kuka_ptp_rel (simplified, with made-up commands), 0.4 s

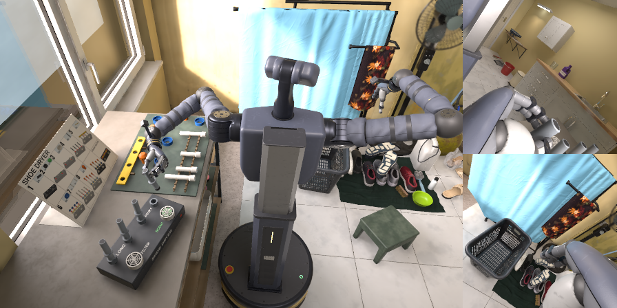R joints 36 117 -32 119 103 -50 16, 411 -459 262, 0 0 -100, 100 0 0, 96, tips 15 -12 123, 21 106 124, 4 106 125, -13 107 122, -28 104 102. L joints 78 18 111 122 18 57 -3, -82 497 221, -95 27 -16, 29 95 -11, 16, tips 15 -32 124, 24 -63 125, 7 -63 125, -10 -43 56, -22 -42 51. Torso joints 649. Base. Camera -861 75 1113, 71 9 -70, 11 -99 -1

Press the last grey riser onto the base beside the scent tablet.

R: PTP_REL {A1 -0.05, A2 -0.06, A3 0.01, A4 -0.07, A5 -0.01, A6 0.00, A7 -0.03}
L: PTP_REL {A1 -8.22, A2 3.75, A3 4.89, A4 -5.12, A5 3.63, A6 3.93, A7 8.97}
L: GRIP(0.9)
L: SET_thumb({thumb_x 1.0, thumb_y 1.1, thumb_z 0.1})
